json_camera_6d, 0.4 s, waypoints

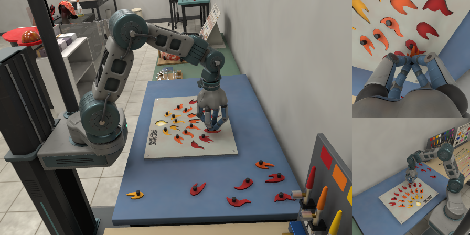R 137 29 1023, 9 85 53, 91 15 -40, 6, tips 0 -11 157, 14 0 157, 0 13 157, -11 0 158. Base. Camera 642, -9 -84 -53
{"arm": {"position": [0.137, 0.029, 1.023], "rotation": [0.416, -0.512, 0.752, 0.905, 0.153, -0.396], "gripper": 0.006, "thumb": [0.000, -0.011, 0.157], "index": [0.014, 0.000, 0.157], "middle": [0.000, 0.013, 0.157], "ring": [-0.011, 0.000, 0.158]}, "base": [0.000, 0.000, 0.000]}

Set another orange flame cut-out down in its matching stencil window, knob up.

{"arm": {"position": [0.091, -0.018, 1.107], "rotation": [0.966, -0.201, 0.161, 0.242, 0.500, -0.831], "gripper": 0.000, "thumb": [0.000, -0.001, 0.151], "index": [-0.002, 0.000, 0.148], "middle": [0.000, -0.004, 0.148], "ring": [0.006, 0.000, 0.148]}, "base": [0.000, 0.000, -0.001]}
